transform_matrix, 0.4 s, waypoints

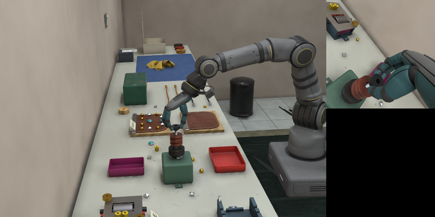R 547 157 192, 0 0 -100, 98 21 0, 20, tips 13 23 104, 20 55 105, 6 56 105. Base. Camera 544 1305 691, 3 -93 -35, -100 -2 -4
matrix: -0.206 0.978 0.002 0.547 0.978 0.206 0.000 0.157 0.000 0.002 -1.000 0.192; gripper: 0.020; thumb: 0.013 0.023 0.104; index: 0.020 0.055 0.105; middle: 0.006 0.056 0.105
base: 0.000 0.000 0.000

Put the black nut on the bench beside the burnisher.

matrix: -0.050 0.999 0.000 0.565 0.999 0.050 -0.003 0.220 -0.003 0.000 -1.000 0.196; gripper: 0.005; thumb: 0.014 0.037 0.100; index: 0.019 0.049 0.103; middle: 0.005 0.049 0.102
